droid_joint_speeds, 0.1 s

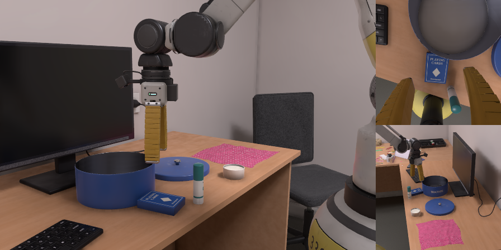R joints 31 21 136 0 90 -18, 440 -249 124, 0 -1 -100, -23 -97 1, 88. Torso joints 25. Camera 486 492 332, -15 -97 -18, -99 16 0

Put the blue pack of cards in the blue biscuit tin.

[0.01, 0.33, 0.52, 0.03, -0.01, 0.61, 0.21, 0.000]
